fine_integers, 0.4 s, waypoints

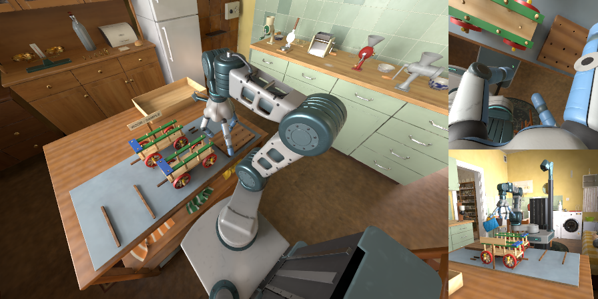R 341 -156 1054, 1 -2 -100, -35 -94 1, 52, tips 0 -35 157, 124 0 139, 0 36 158, -124 0 138. Base. Camera -3 114 1491, 47 -40 -79, -65 -76 0
34098,-15607,105443,30763,-5607,255,5213,0,-3541,15728,12362,0,13853,0,3573,15756,-12365,0,13849,0,0,0

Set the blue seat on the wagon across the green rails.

33847,-16872,105053,30630,-5860,194,5217,0,-3544,15725,12382,0,13840,0,3579,15751,-12385,0,13838,0,0,1
